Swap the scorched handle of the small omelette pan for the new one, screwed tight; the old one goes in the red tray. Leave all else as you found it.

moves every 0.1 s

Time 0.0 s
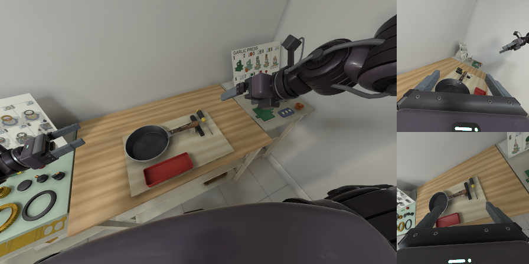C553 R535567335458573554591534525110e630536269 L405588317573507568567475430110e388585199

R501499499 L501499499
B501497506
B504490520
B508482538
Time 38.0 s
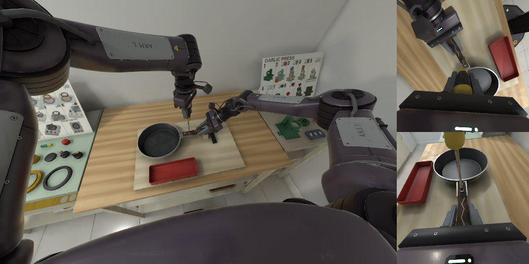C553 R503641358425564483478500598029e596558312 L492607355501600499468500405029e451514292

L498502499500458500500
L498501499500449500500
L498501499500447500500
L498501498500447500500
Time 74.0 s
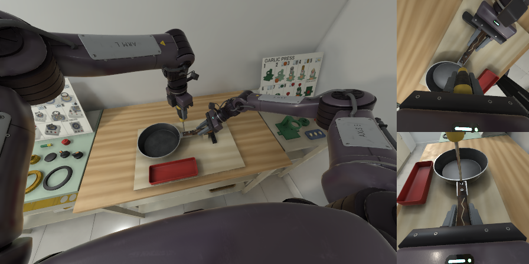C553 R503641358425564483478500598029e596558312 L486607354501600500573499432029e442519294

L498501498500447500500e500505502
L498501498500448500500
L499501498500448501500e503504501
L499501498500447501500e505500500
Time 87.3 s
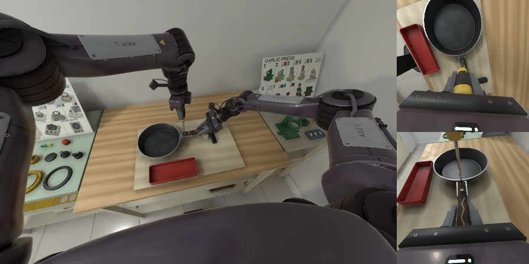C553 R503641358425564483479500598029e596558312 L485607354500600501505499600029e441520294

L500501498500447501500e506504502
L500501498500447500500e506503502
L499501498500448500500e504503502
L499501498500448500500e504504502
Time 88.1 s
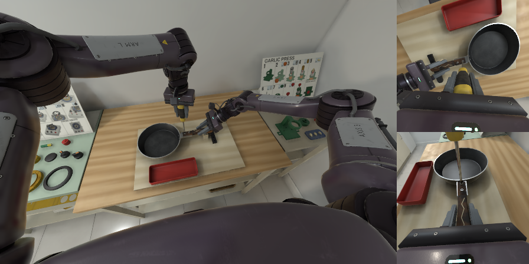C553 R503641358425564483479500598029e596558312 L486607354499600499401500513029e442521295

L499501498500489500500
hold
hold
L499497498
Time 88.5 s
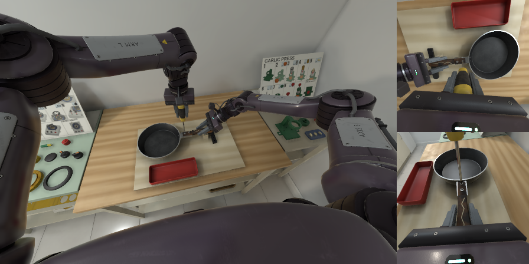C553 R503641358425564483479500598029e596558312 L486607354500600499400500495029e442521295

L499494498500504500500
L499495498500523500500
L499498498501542500500e507490496
L499498498500550500500
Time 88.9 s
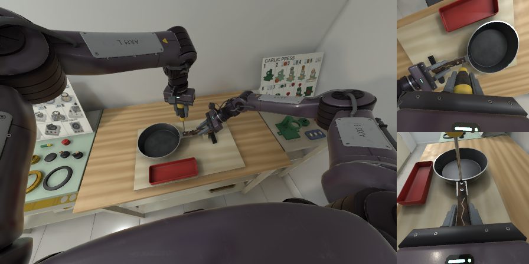C553 R503641358425564483478500598029e596558312 L486606354499600500404499528029e443518293

L499498498500551500500
L499499498500552500500e508488494
L498499498501552500500
L498499498501551500500
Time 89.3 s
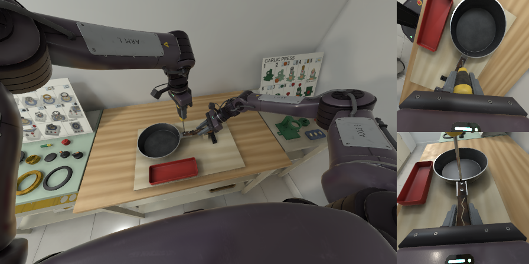C553 R503641358425564483479500598029e596558312 L486605354499600500453499588029e446512290

L499499498500551500500e504499499
L499499498500552500500e503503502
L499499499500552500500e501503502
L499499499500551500500e502502501
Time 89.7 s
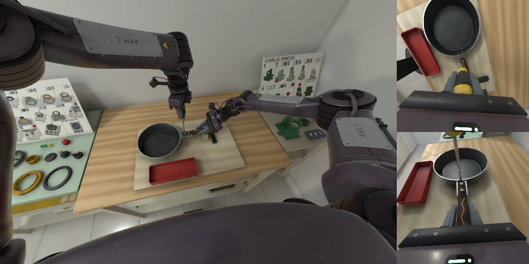C553 R503641358425564483479500598029e596558312 L486605354500600501520499598029e446511290

L499499498500552500500e502502501
L499499498501552500500e502502501
L499499499501552500500e501503502
L499499499500552500500e502503502
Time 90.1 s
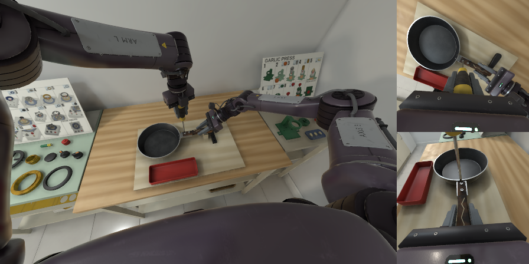C553 R503641358425564483479500598029e596558312 L485605354500600501583499555029e446510290

L499499499500552500500e504502501
L499499499500552500500e503502501
L499499498500551500500e502503502
L499499498500551500500e503503502
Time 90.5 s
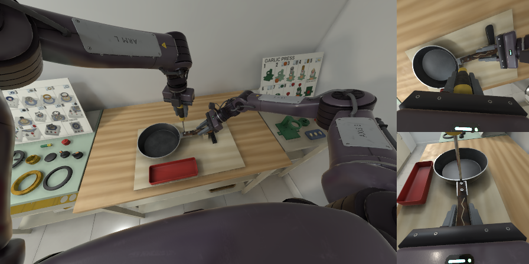C553 R503641358425564483479500598029e596558312 L485605354501600501595500470029e446510290

L499499498500552500500e503504502
L499499499500552500500e503505503
L499499499500552500500e504503502
L500499499500552500500e505502501
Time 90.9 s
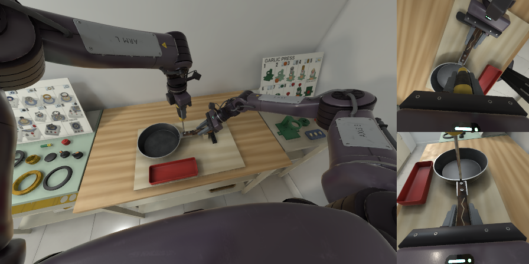C553 R503641358425564483479500598029e596558312 L485605354501600500545499411029e446511290

L500499498500552500500e504503501
L499499498500551500500e504503502
L499500499500548500500e503505503
L499503499500530500500
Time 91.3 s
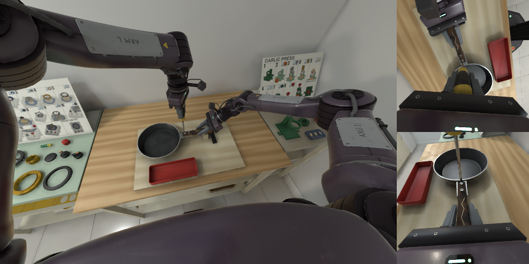C553 R503641358425564483479500598029e596558312 L486605354500600499471499404029e447511290

L499505498500507500500
L499504498500480500500
L498502498500458500500
L498502498500449500500
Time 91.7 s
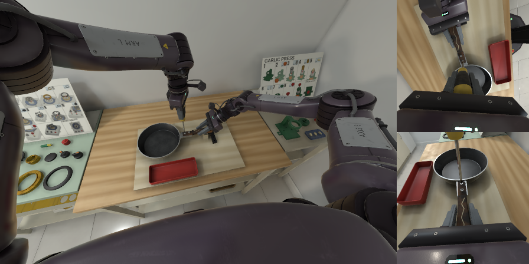C553 R503641358425564484479500598029e596558312 L486607354501600499483500401029e445514292

L498501498500447500500
L498501498500447500500
L498501498500448500500
L498501498500448500500e499511505
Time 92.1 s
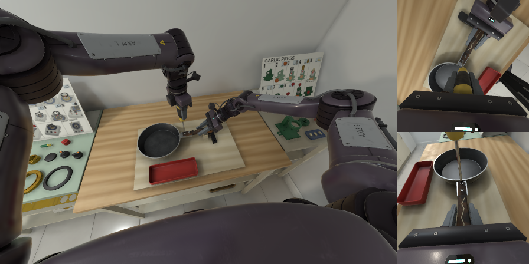C553 R503641358425564483479500598029e596558312 L486607354501600500559500419029e441519294

L498501498500448500500e502504502
L499501498500448500500e503502501
L499501498500447500500e503504502
L499501498500447500500e504503502
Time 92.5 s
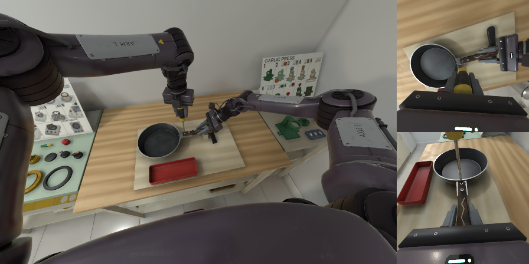C553 R503641358425564483479500598029e596558312 L485607354501600501600499495029e440520294

L499501498500448500500e505501501
L499501498500448500500e504503502
L499501498500448500500e504503502
L499501498500447500500e505502502
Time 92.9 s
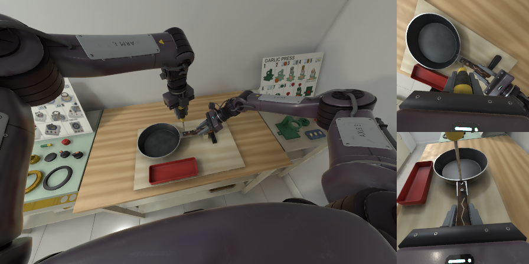C553 R503641358425564483479500598029e596558312 L485607354501600501574499567029e440520294

L499501498500447500500e506500501
L499501498500448500500e506502502
L499501498500448501500e506504502
L500501498500448501500e506503501
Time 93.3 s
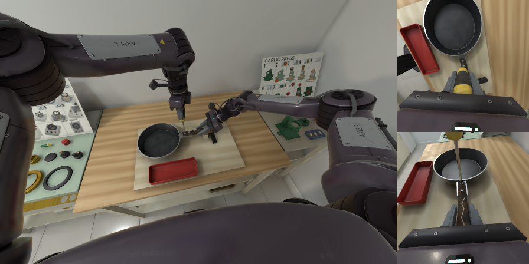C553 R503641358425564483479500598029e596558312 L485607354500600501514499599029e441520294

L500501498500448500500e506502501
L499501498500448500500e505502501
L499501498500447500500e505501501
L499501499500447500500e505502501
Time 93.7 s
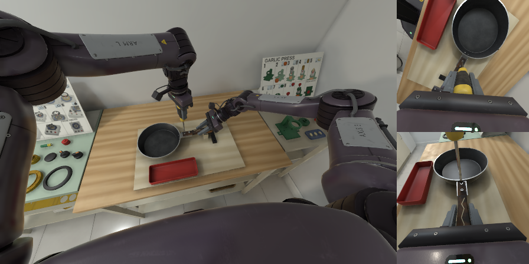C553 R503641358425564483479500598029e596558312 L486606354499600500439499580029e442519294

L499501499500448500500e504504502
L499501499500448500500e504504502
L499501499500451500500
L499501498500469500500
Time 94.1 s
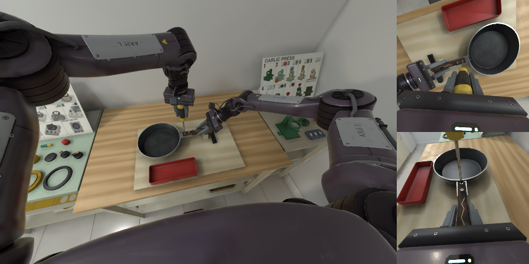C553 R503641358425564483479500598029e596558312 L486606354500600499401500514029e442521295

hold
hold
hold
L499497498
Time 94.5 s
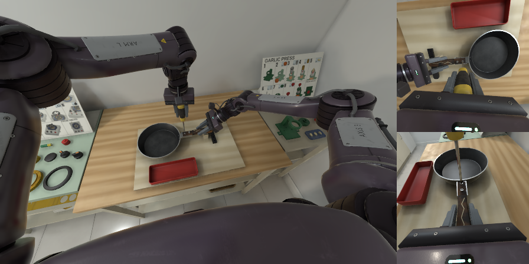C553 R503641358425564483479500598029e596558312 L486606354500600500400500496029e442522295

L499494498500503500500
L499495498500522500500e508491497
L499498498500542500500
L499498498501550500500
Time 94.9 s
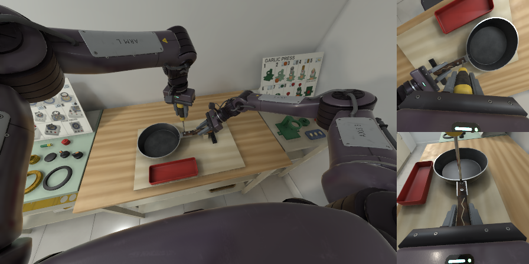C553 R503641358425564483478500598029e596558312 L486605354499600500407500537029e443518293

L499498498501551500500
L498499498500552500500e510488495
L499499498500552500500
L499499498501551500500
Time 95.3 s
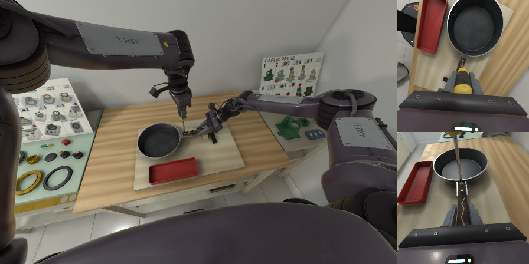C553 R503641358425564483478500598029e596558312 L486605354500600500461500592029e445512291

L499499498501551500500e506496498
L499499499500552500500e504500500
L499499498500552500500e502503502
L499499498500552500500e501503502
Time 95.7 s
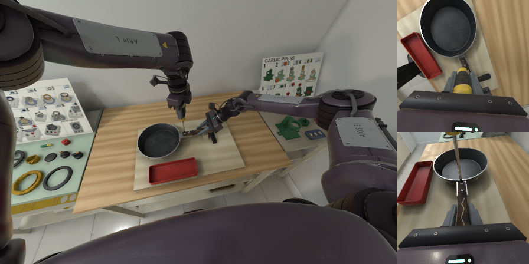C553 R503641358425564483478500598029e596558312 L486605354500600501538499592029e446511290

L499499498501552500500e503502501
L499499499501552500500e503502501
L499499499500551500500e502503502
L498499499500551500500e502503502
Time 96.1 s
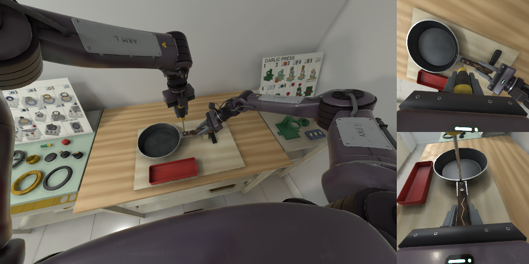C553 R503641358425564483479500598029e596558312 L485605354500600501593499538029e446510290

L499499498500552500500e502503502
L499499498500552500500e502503502
L499499499500552500500e504502501
L499499499500552500500e504503501
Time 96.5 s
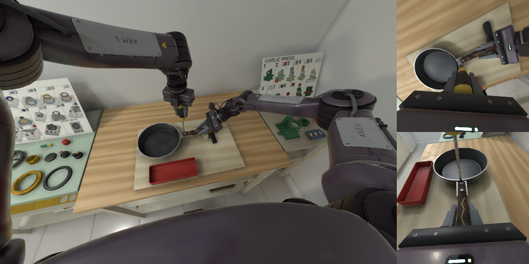C553 R503641358425564483479500598029e596558312 L485605354501600500592499460029e446510289

L499499499501552500500e502504502
L500499499500552500500e503503502
L500499498500552500500e504503502
L499499498500551500500e503503502
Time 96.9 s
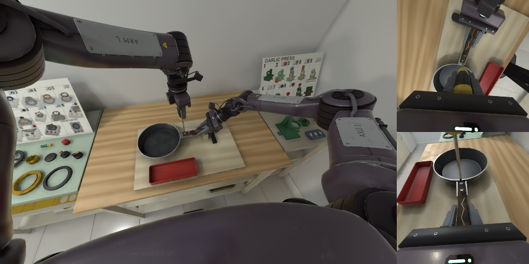C553 R503641358425564483478500598029e596558312 L486605354501600500536500407029e446510290

L499499498500551500500e504503502
L499499499500552500500e504503502
L499500499500549500500
L499503499500530500500e505503501
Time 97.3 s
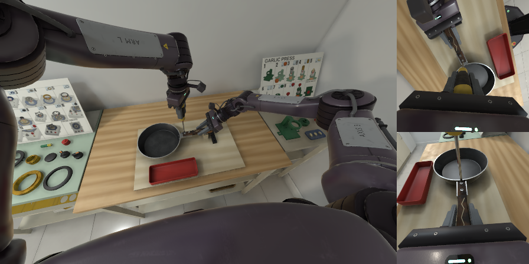C553 R503641358425564483479500598029e596558312 L486606354500600499465499406029e447510289

L500505498500507500500
L499504498500480500500
L498502498500459500500
L498502499500451500500
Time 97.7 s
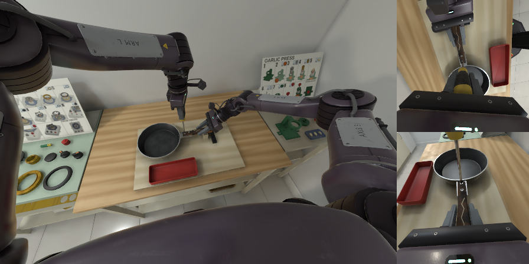C553 R503641358425564483479500598029e596558312 L486606354501600500501500400029e445513291

L498501499500450500500
L498501498500449500500
L498501498500449500500
L498501498500449500500e497511505
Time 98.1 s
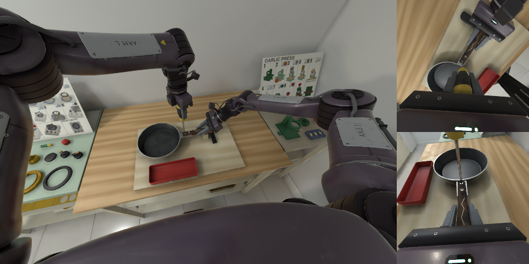C553 R503641358425564483479500598029e596558312 L486606354501600500570499429029e442518294

L498501498500449500500
L498501498500450500500e500507503
L499501498500450500500e502503501
L499501498500450500500e504501501
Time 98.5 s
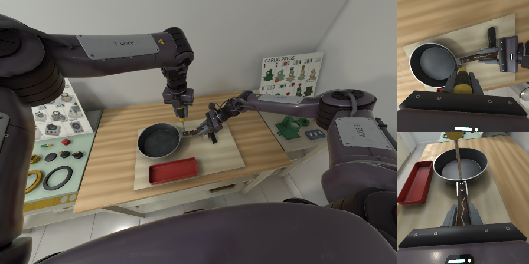C553 R503641358425564483479500598029e596558312 L485607354501600500600499497029e441520294

L499501497500449501500e504502501
L499501497500449501500e504502501
L499501498500450500500e504502501
L499501498500450500500e505502501
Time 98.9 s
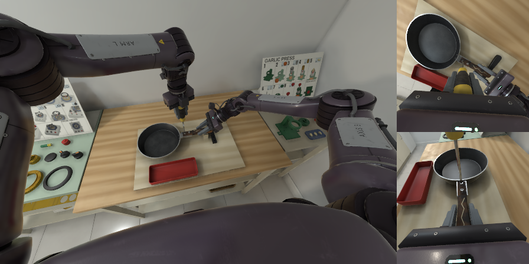C553 R503641358425564483479500598029e596558312 L485606354500600501581499559029e441520294

L499501498500449500500e505502501
L499501498500449500500e505502502
L499501498500450500500e505502502
L500501498500450500500e506501501
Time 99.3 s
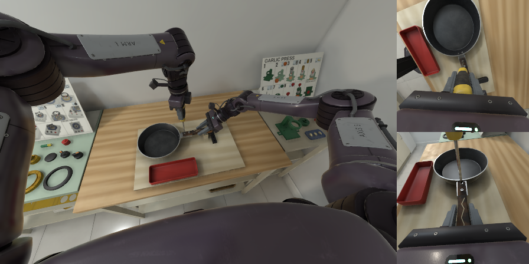C553 R503641358425564483479500598029e596558312 L485607354500600501508499600029e441520294

L500501498500450500500e506503502
L500501498500450500500e506503502
L499501498500453500500e506501501
L499501498500470500500
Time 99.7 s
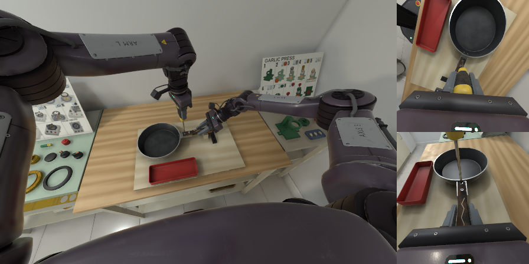C553 R503641358425564483479500598029e596558312 L486606354499600500442499582029e442519294

hold
hold
hold
L499489498
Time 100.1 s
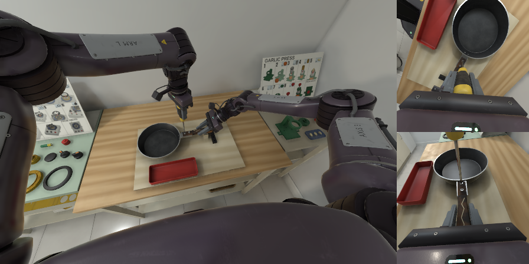C553 R503641358425564483479500598029e596558312 L486606354499600500439499579029e442519294

L496477498501501500500
L483473497506504499500e479481488
L468477494512509499500
L455482493516512498500
